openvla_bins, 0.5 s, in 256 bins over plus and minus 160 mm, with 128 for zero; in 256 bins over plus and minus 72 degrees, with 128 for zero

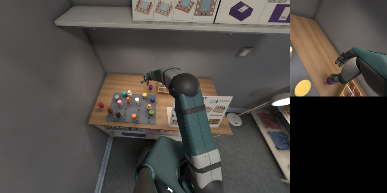R 15 -132 897, 0 53 85, -27 -82 51, 36, tips 15 22 124, 24 72 125, 6 73 125. Base. Head 35 58. Camera 850, 0 -53 -85

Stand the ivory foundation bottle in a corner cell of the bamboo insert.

43 154 102 128 119 113 97 128 128 128 128 128 128 128 128 128 128 128 128 128 128
